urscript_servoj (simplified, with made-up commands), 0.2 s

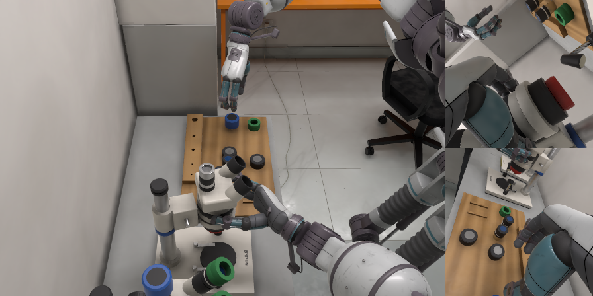R joints 135 70 -125 122 -75 39 155, 570 -232 1030, 2 1 -100, 41 91 1, 64, tips 21 16 153, 34 100 155, 9 100 155. L joints 103 77 -119 132 102 37 -129, 621 214 1066, 99 -3 10, 3 100 0, 81, tips 21 -7 153, 34 -109 155, 9 -109 154. Torso joints 497. Base. Camera 618 868 1893, 0 -71 -70, -100 1 0
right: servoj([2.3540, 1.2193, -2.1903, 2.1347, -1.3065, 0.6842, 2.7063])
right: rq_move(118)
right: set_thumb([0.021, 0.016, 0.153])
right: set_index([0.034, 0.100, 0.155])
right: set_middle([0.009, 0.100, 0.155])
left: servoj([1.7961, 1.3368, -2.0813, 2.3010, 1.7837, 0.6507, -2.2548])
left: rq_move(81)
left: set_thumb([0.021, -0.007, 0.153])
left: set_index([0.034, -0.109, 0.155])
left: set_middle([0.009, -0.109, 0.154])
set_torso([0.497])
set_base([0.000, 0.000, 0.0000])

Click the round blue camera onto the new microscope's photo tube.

right: servoj([2.2882, 1.2695, -2.2098, 2.1005, -1.3800, 0.6446, 2.7266])
right: rq_move(117)
right: set_thumb([0.021, 0.015, 0.153])
left: servoj([1.7952, 1.3356, -2.0807, 2.2987, 1.7788, 0.6504, -2.2493])
left: rq_move(112)
left: set_thumb([0.023, -0.035, 0.151])
left: set_index([0.033, -0.096, 0.155])
left: set_middle([0.009, -0.096, 0.153])
